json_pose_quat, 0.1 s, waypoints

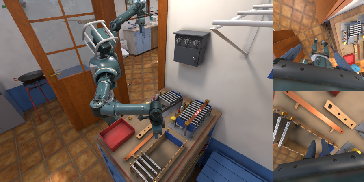R 317 -625 1033, 1 2 -100, 15 99 2, 19. L 395 131 1448, 0 0 -100, 0 -100 0, 110. Base. Camera 193 -1086 1683, 7 82 -57, 99 -14 -9
{"right": {"position": [0.317, -0.625, 1.033], "rotation": [0.004, 0.074, 0.997, 0.009], "gripper": 0.019}, "left": {"position": [0.395, 0.131, 1.448], "rotation": [0.001, 1.000, 0.001, 0.001], "gripper": 0.110}, "base": [0.000, 0.000, 0.000]}

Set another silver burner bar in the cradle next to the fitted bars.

{"right": {"position": [0.285, -0.693, 1.026], "rotation": [0.004, 0.295, 0.955, 0.008]}, "left": {"position": [0.396, 0.131, 1.448], "rotation": [0.001, 1.000, 0.001, 0.000]}, "base": [-0.001, 0.000, 0.000]}
